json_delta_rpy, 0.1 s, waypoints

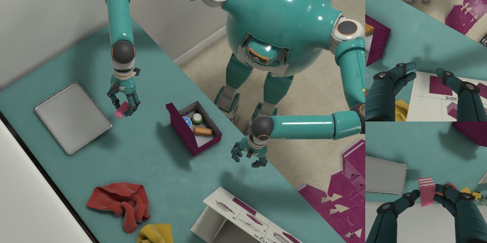R 559 -357 198, 34 10 -93, 9 99 14, 24, tips 0 -20 145, 12 21 146, -12 21 146. L 527 95 133, 9 -1 -100, 7 100 0, 40, tips 0 29 145, 12 -28 147, -12 -28 146. Base. Camera 1135 68 1624, -39 -14 -91, -42 91 4

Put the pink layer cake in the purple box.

{"right": {"position": {"x": -61.4, "y": 92.6, "z": 47.2}, "rotation": {"roll": -3.3, "pitch": 0.5, "yaw": 7.2}, "grip": 0.08, "thumb": {"thumb_x": 0.0, "thumb_y": 6.3, "thumb_z": -1.9}, "index": {"index_x": 0.0, "index_y": -3.4, "index_z": -1.1}, "middle": {"middle_x": 0.0, "middle_y": -3.5, "middle_z": -1.0}}, "left": {"position": {"x": 0.6, "y": 0.3, "z": -0.5}, "thumb": {"thumb_x": 0.0, "thumb_y": -0.3, "thumb_z": 0.4}, "index": {"index_x": 0.0, "index_y": -0.2, "index_z": 0.0}, "middle": {"middle_x": 0.0, "middle_y": 0.2, "middle_z": 0.1}}, "base": {"forward": 0.3, "left": -0.3, "turn_left": 0.0}}
